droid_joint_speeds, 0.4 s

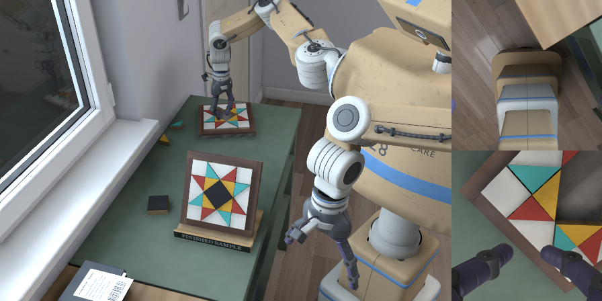R joints 70 124 -111 78 -55 18 -137, -52 -711 909, 0 0 -100, -100 -8 0, 24, tips 0 -20 146, 0 20 147. L joints 122 -13 -108 81 -69 34 -84, 349 -10 1072, 0 0 -100, 0 -100 0, 126, tips 0 75 146, 0 -74 147. Torso joints 559. Base. Camera 824 259 1730, -54 -59 -60, -72 69 -3

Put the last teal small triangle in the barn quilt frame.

[0.01, 0.00, -0.02, -0.02, 0.01, 0.01, -0.01, 0.81, 0.000, 0.000, 0.000, 0.000, 0.000, 0.000, 0.01, -0.01, 0.01, 0.01, 0.00, 0.00, 0.02, 0.00, 0.000, 0.000, 0.000, 0.000, 0.000, 0.000, 0.000, -0.119, -0.071, 0.159]
